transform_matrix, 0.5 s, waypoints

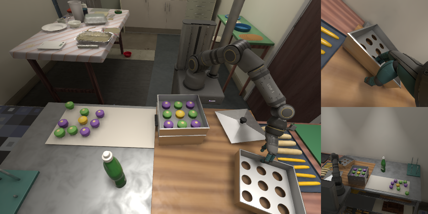R 556 256 933, 0 0 -100, 94 -33 0, 39, tips 13 14 104, 20 66 105, 5 66 105. Base. Camera 864 -237 1554, -69 2 -73, -2 100 4
matrix: 0.328 0.945 0.001 0.556 0.945 -0.328 -0.004 0.256 -0.004 0.002 -1.000 0.933; gripper: 0.039; thumb: 0.013 0.014 0.104; index: 0.020 0.066 0.105; middle: 0.005 0.066 0.105
base: 0.000 0.000 0.000

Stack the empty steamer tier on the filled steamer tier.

matrix: 0.320 0.947 -0.001 0.502 0.947 -0.320 -0.002 0.275 -0.002 -0.001 -1.000 0.933; thumb: 0.013 0.014 0.105; index: 0.020 0.064 0.105; middle: 0.005 0.064 0.106
